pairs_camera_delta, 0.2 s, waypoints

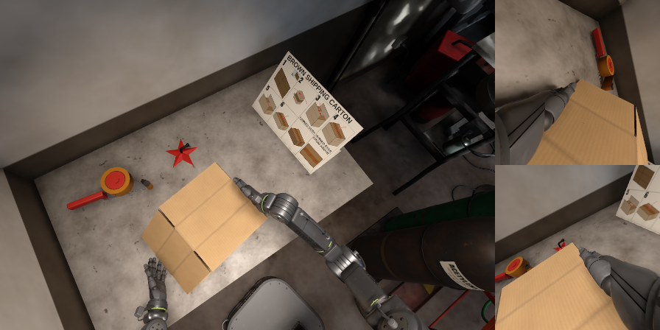R -52 121 887, -84 40 37, -4 -72 70, 24, tips 46 87 62, 23 120 81, 1 127 88, -15 117 86, -34 99 76. L -281 339 896, 43 -85 30, 69 9 -72, 25, tips 47 -87 63, 22 -121 82, 4 -129 86, -17 -118 86, -36 -98 75. Base. Camera 1821, 8 -34 -94

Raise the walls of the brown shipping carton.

R: position x=-24 y=+25 z=-30 rotation rx=+6.9 ry=+0.2 rz=-2.6 grip=-1 thumb thumb_x=+0 thumb_y=+0 thumb_z=+0 index index_x=+0 index_y=+0 index_z=+0 middle middle_x=+2 middle_y=+0 middle_z=+0 ring ring_x=+1 ring_y=-3 ring_z=+3 little little_x=+1 little_y=-1 little_z=+1 | L: position x=+15 y=-10 z=+7 rotation rx=+2.4 ry=+3.9 rz=-0.7 grip=-1 thumb thumb_x=+0 thumb_y=+0 thumb_z=+0 index index_x=+1 index_y=+0 index_z=-1 middle middle_x=+0 middle_y=+0 middle_z=+0 ring ring_x=-6 ring_y=+3 ring_z=+2 little little_x=-8 little_y=-1 little_z=-2 | base forward=+0 left=+0 turn_left=+0.0
